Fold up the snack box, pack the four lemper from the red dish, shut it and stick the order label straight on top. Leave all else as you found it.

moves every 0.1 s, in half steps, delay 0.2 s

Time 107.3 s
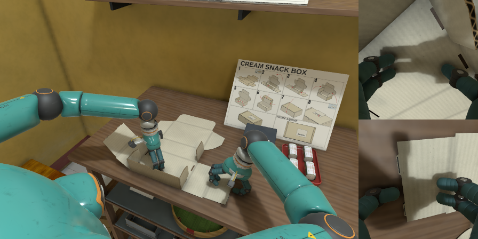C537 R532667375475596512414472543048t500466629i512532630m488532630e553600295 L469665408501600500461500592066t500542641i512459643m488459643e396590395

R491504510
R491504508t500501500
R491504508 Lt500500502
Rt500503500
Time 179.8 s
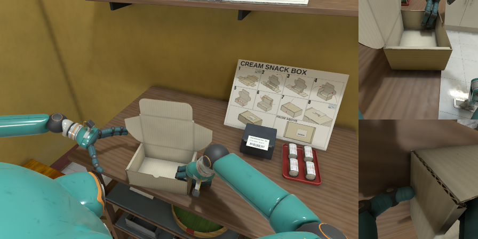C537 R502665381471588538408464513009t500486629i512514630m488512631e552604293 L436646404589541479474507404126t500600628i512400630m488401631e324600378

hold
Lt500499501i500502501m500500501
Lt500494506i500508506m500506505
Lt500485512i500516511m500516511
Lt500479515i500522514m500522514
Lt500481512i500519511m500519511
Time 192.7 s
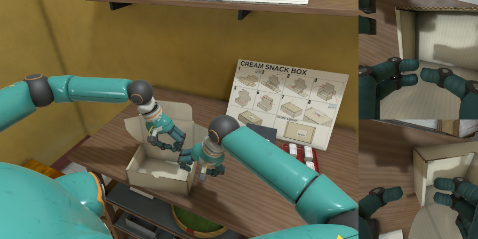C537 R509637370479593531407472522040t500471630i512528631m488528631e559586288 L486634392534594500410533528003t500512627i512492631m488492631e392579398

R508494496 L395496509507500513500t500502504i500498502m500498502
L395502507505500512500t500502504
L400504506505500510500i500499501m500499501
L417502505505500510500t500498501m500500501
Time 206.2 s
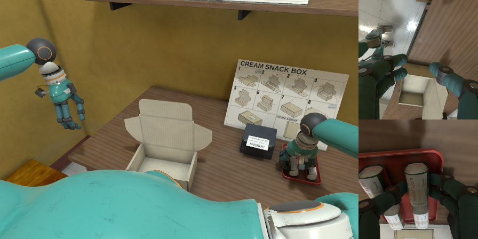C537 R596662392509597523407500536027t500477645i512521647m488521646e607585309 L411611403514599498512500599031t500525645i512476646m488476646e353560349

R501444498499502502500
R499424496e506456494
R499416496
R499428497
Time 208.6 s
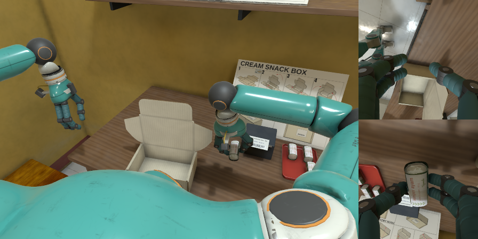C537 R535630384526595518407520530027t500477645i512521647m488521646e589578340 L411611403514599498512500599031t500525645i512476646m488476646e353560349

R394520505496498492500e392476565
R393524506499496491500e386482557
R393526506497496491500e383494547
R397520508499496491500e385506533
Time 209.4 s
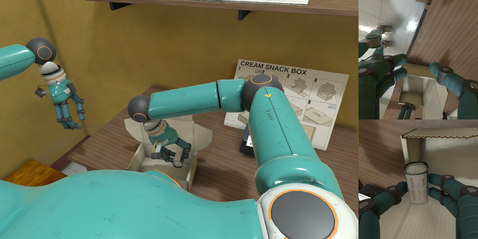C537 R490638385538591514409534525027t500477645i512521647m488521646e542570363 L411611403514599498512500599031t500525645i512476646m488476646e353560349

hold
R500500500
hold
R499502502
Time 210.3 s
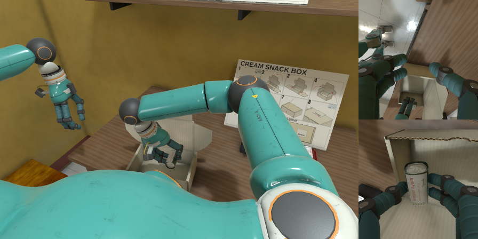C537 R486641388539591514409535524027t500477645i512521647m488521646e535571364 L411611403514599498512500599031t500525645i512476646m488476646e353560349

R513554533501498503500
R513554519
R512548510
R509536505
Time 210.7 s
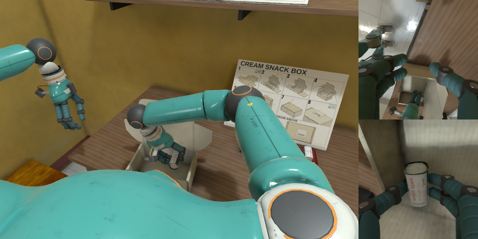C537 R489652396538591514409534524027t500477645i512521647m488521646e534578363 L411611403514599498512500599031t500525645i512476646m488476646e353560349

R506522502500500500500
R502510501
hold
R500500500
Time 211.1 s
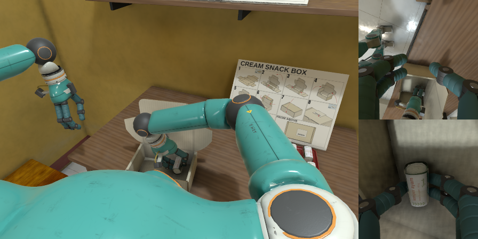C537 R491660397538591515409534524027t500477645i512521647m488521646e534583363 L411611403514599498512500599031t500525645i512476646m488476646e353560349

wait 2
R500504500
R500506500
R500508500
R500510500
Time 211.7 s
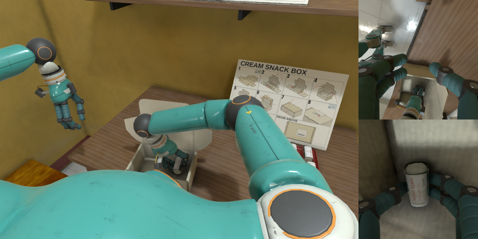C537 R491661397538591515409534524027t500477645i512521647m488521646e534583363 L411611403514599498512500599031t500525645i512476646m488476646e353560349

R501510498
R500498500
hold
hold
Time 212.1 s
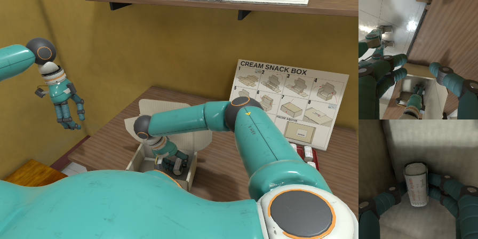C537 R491662398538591515409534524026t500477645i512520646m488521646e534584363 L411611403514599498512500599031t500525645i512476646m488476646e353560349

hold
hold
hold
R501500498t500506499i500496499m500497500
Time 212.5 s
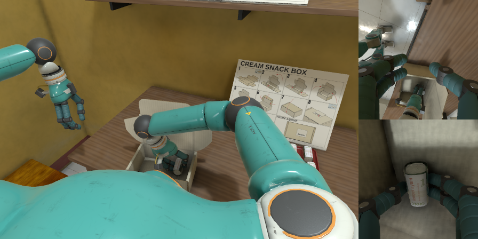C537 R491662398538591515409534524027t500477645i512521646m488521646e534584363 L411611403514599498512500599031t500525645i512476646m488476646e353560349

Rt500501500i500499500m500499500
Rt500499500i500501500m500501500
Rt500498500i500502500m500502500
Rt500497500i500504500m500503500
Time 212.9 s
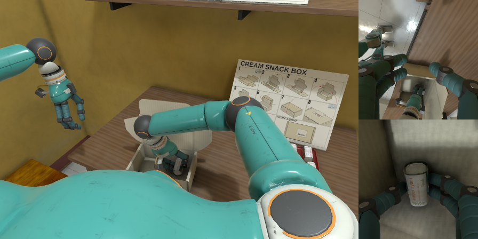C537 R491662397538591515409534524028t500476646i512521646m488522646e534584363 L411611403514599498512500599031t500525645i512476646m488476646e353560349

Rt500495500i500507500m500505500
Ri500508500
Ri500509500m500504500
Ri500508501
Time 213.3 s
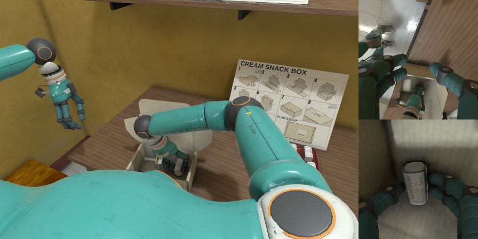C537 R491662397538591515409534524036t500472646i512524646m488526646e534584363 L411611403514599498512500599031t500525645i512476646m488476646e353560349

Ri500508501
Ri500508502
Ri500508502
R500498500i500508502
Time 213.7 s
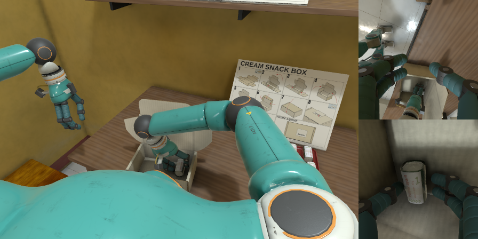C537 R491662397538591515409534524041t500470646i512527645m488529646e534584363 L411611403514599498512500599031t500525645i512476646m488476646e353560349

R497488501i500509502
R496472501
R494446498501500498500i500501500
R490428491i500496499
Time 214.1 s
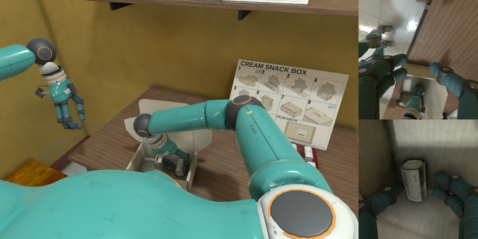C537 R491660397538591515409534524044t500470646i512533647m488529646e534583363 L411611403514599498512500599031t500525645i512476646m488476646e353560349

R485424474i500495499
R488432458i500496500
R506446447501502504500
R533462447503504509500e563472494
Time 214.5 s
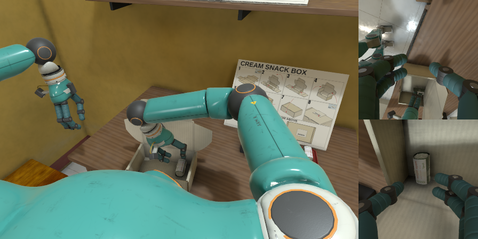C537 R488645393538591515409534524043t500470646i512531647m488529646e535576363 L411611403514599498512500599031t500525645i512476646m488476646e353560349

R565474460504506514500i500499500e595476484
R590482474503508516500
R603488486503506516500
R605494491503504511500
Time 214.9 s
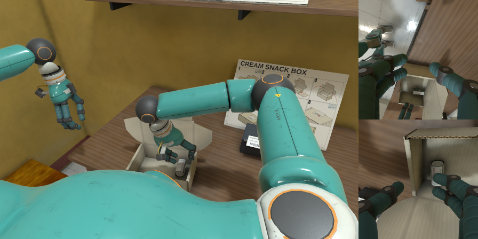C537 R497637384531593517407526528042t500470646i512529647m488529646e548570362 L411611403514599498512500599031t500525645i512476646m488476646e353560349

R606496495501504509500
R605500499500504506500
R607502500501502504500
R607500500501502504500e584484426
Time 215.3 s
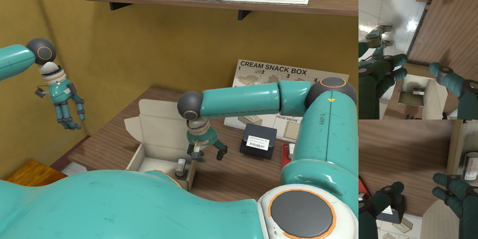C537 R520636383524595518407517531042t500470646i512529647m488529646e574568352 L411611403514599498512500599031t500525645i512476646m488476646e353560349

R605500499502502507500e577480421
R605500499502502507500
R605502499501502504500
R607500500503502505500
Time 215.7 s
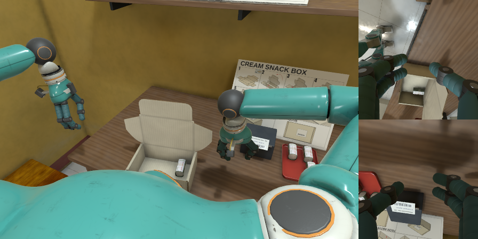C537 R543636383520596519406513533042t500470646i512529647m488529646e592565336 L411611403514599498512500599031t500525645i512476646m488476646e353560349

R607500500502504507500
R605500499502504507500
R605500499503502505500
R605502499501502504500
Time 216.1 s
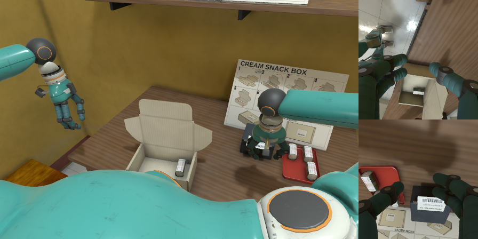C537 R566636383516597520407508535042t500470646i512529647m488529646e604562318 L411611403514599498512500599031t500525645i512476646m488476646e352560349

R606500502502502507500
R604500501502502507500
R602500501503502505500
R590500499503502505500e503490476
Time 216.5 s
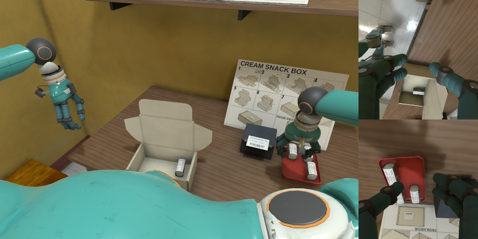C537 R589636383512597521407503536042t500470646i512529647m488529646e608560305 L411611403514599498512500599031t500525645i512476646m488476646e352560349

R565500499
R542498500
R517504499
hold
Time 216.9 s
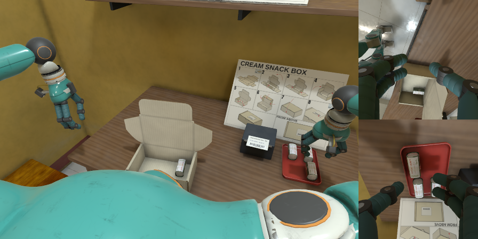C537 R606636383509597522407500537042t500470646i512529647m488529646e610558299 L411610403514599498512500599031t500525645i512476646m488476646e353560348

hold
hold
hold
R503514503
R505530506499498502500
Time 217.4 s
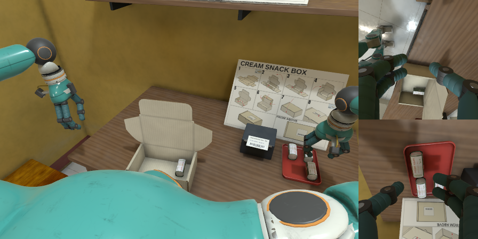C537 R607636383509597522407501537042t500470646i512529647m488529646e610558299 L411611403514599498512500599031t500525645i512476646m488476646e353560349

R508554509499496502500
R511572512500496500500
R508578513500496500500
R506572514
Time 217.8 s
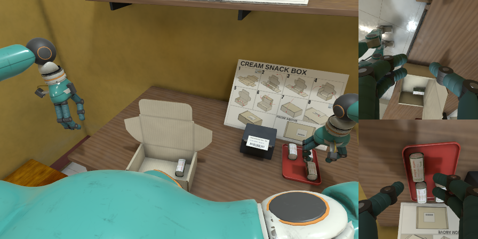C537 R609644384508597522406500535042t500470646i512529647m488529646e610561301 L411611403514599498512500599031t500525645i512476646m488476646e353560349

R505560512
R503548509
R502530507
R501516503
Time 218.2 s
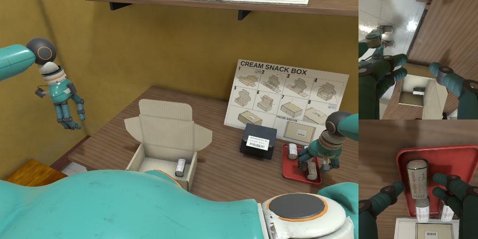C537 R610659387508597522406500534042t500470646i512529647m488529646e609569307 L411611403514599498512500599031t500525645i512476646m488476646e353560349

R502506501
Re499496504
Rt500499500
hold
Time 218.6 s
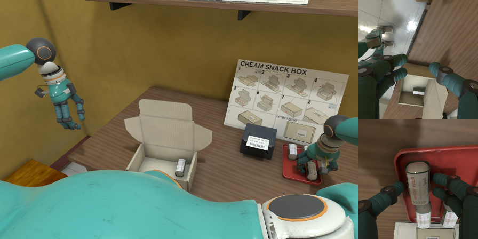C537 R610662388508597523406500534041t500471645i512529647m488529646e608571308 L411611403514599498512500599031t500525645i512476646m488476646e353560349

Rt500504500i500495500m500496500
Rm500495500
R498504499501498503500t500504500i500494500
Rt500504500i500494500m500495500
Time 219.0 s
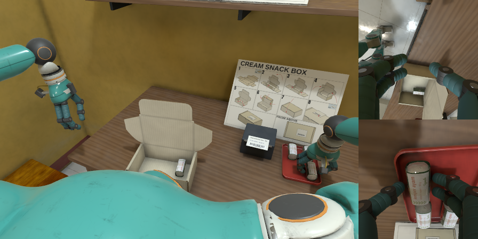C537 R611662388509597522406500534038t500472645i512527647m488527646e608570309 L411611403514599498512500599031t500525645i512476646m488476646e353560349

Rt500504500i500494500m500495500
Rt500499500i500494500m500495500
Rt500499500i500497500m500495500
Rt500502500i500498499m500499500
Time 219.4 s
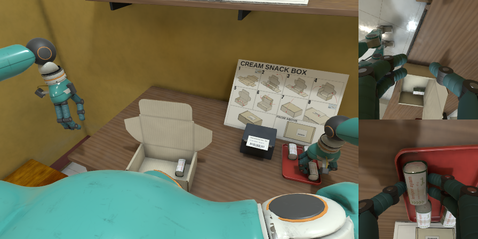C537 R611662388508597523406500533030t500474645i512521647m488522647e608570308 L411611403514599498512500599031t500525645i512476646m488476646e353560349

Rt500507499i500497499m500499499
Rt500511498i500495498m500497499
Ri500494498m500495498
hold
Ri500494498m500494498
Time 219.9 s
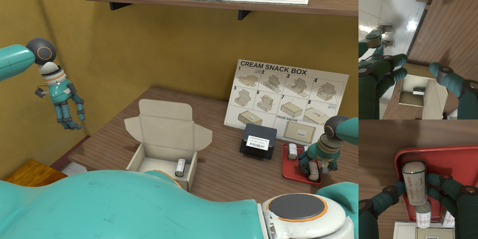C537 R611662388508597523406500533029t500474645i512519647m488520646e608570308 L411611403514599498512500599031t500525645i512476646m488476646e353560349

hold
Rm500495499
hold
hold
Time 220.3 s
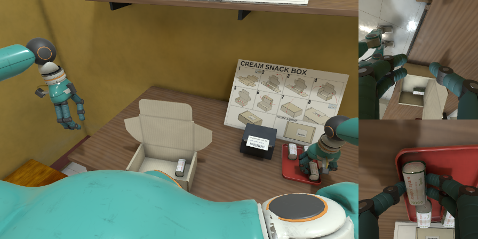C537 R611662388508597523406500533027t500474645i512519646m488519646e608570308 L411611403514599498512500599031t500525645i512476646m488476646e353560349

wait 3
R496500501
R494492500
R494470498
R499444497i500495499m500496499
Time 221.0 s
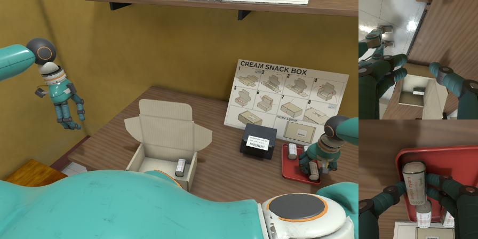C537 R610661388508597523406500533027t500475645i512519646m488519646e608570308 L411611403514599498512500599031t500525645i512476646m488476646e353560349

R499424497t500506498i500496499m500497499
R497416497498500499500
R499430497
R501454498
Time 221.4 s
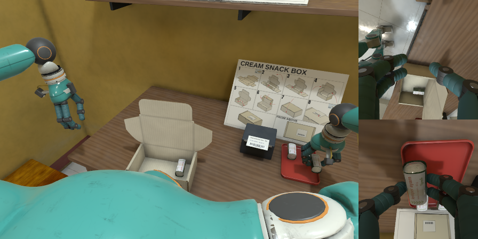C537 R610649387508597523406499533027t500475645i512519647m488520646e609565305 L411610403514599498512500599031t500525645i512476646m488476646e353560349

R501478498
hold
hold
hold
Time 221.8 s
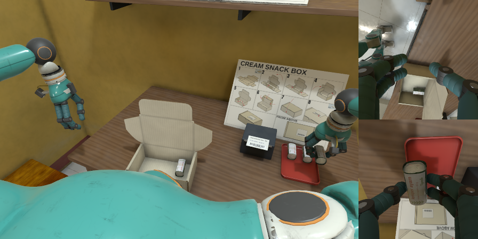C537 R609640387508597523406500533027t500475645i512519647m488520646e609561302 L411611403514599498512500599031t500525645i512476646m488476646e353560349

R484500499
R465500499
R435498499500498500500
R411500497
R397500495e493496521
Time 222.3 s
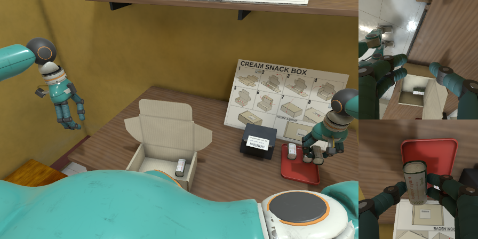C537 R606640387508597523406500533027t500475645i512519647m488520646e609561303 L411611403514599498512500599031t500525645i512476646m488476646e353560349

R392500496e491496529
R392498496500498500500
R390500495
R390498497
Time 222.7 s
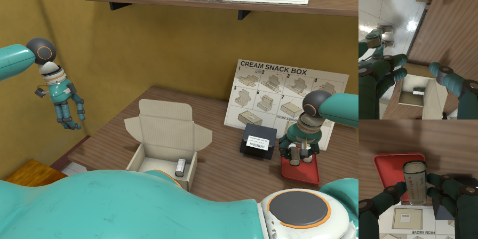C537 R585640386508597523405500533027t500475645i512519647m488520646e608561307 L411610403514599498512500599031t500525645i512476646m488476646e353560349

R390498497500498500500
R392498498
R392500496499498502500e467512565
R390500497e459510571
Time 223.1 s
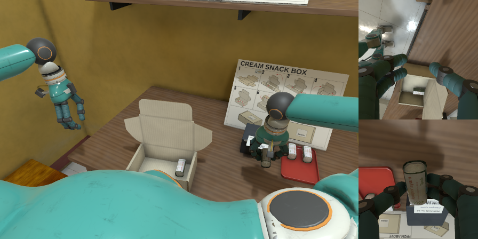C537 R561640385507597523405500531027t500475645i512519647m488520646e604563317 L411611403514599498512500599031t500525645i512476646m488476646e353560349

R390500497500498500500
R392498498
R392498496500498500500
R390500495
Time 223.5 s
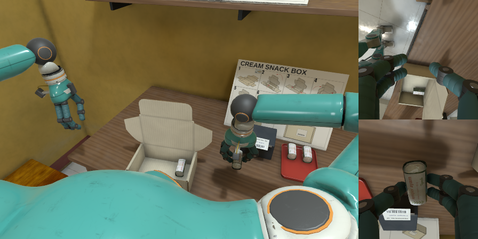C537 R537640384507597523405499530027t500475645i512519647m488520646e595566332 L411611403514599498512500599031t500525645i512476646m488476646e353560349

R392498498500498500500
R393500502e413508565
R391500508500498500500e406504559
R391500512500496500500
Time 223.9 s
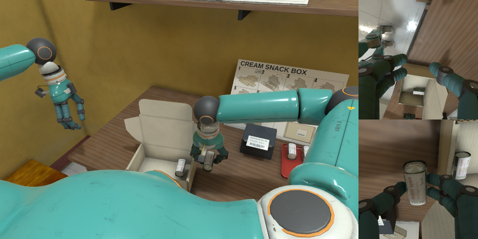C537 R514639383507597523404500529027t500475645i512519647m488520646e580570347 L411611403514599498512500599031t500525645i512476646m488476646e353560349

R394498517
R397500520502496501500
R404500520
R428500517
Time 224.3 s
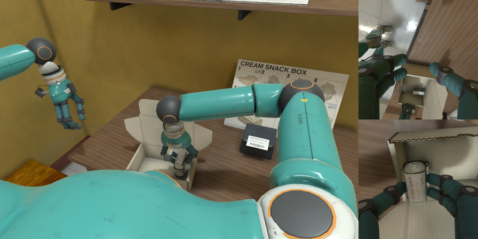C537 R491639386507597523404500528027t500475645i512519647m488520646e559572359 L411611403514599498512500599031t500525645i512476646m488476646e353560349

R455500511500498500500t500507498m500495498
R480500504t500506499m500496499
hold
R500498500
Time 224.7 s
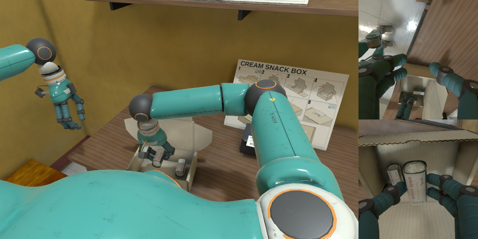C537 R474639389506597523403500526027t500475645i512519647m488520646e544573363 L411611403514599498512500599031t500525645i512476646m488476646e353560349

Rt500506498
hold
hold
R501508509
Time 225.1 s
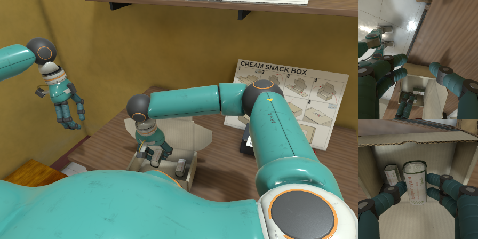C537 R474639389506597523403500525027t500475646i512519647m488520646e543573363 L411611403514599498512500599031t500525645i512476646m488476646e353560349

R502518520
R502534534
R503544545
R504550541
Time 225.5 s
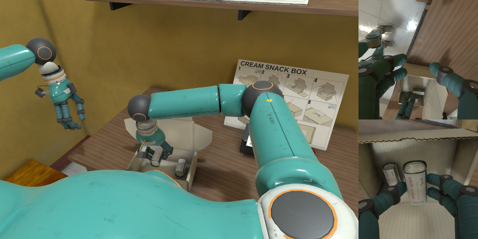C537 R474641391506597523403500526027t500475645i512519647m488520646e543574363 L411611403514599498512500599031t500525645i512476646m488476646e353560349

R504552533502500501500t500507498m500495498
R502550520t500508498i500494499m500494498e492522500
R503546511t500506499i500496499m500496499
R503534505
